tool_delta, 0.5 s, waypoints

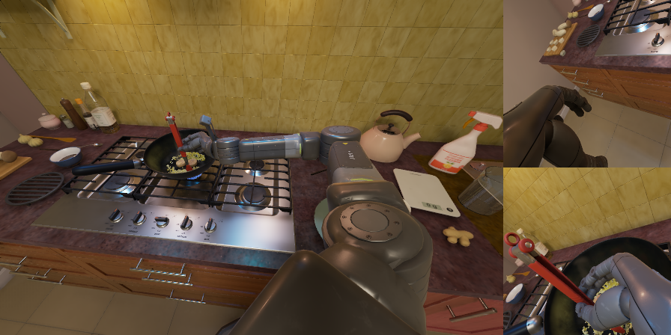R -249 380 533, -93 37 1, 3 5 100, 6, tips 15 35 124, 24 56 125, 6 57 124, -10 43 56, -22 42 51. L -485 345 -21, 0 100 0, 72 0 -70, 68, tips 15 -5 125, 24 -88 125, 7 -89 126, -10 -41 66, -22 -39 59. Base. Head -46 42. Camera 569, 0 67 74, 100 0 0

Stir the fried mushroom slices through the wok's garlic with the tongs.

R530534572500500500494t502514496i499493497m500493498r500500500l500500500 L499499501500500500501t500500500i500500500m500499500r500499500l500500499 B500500500
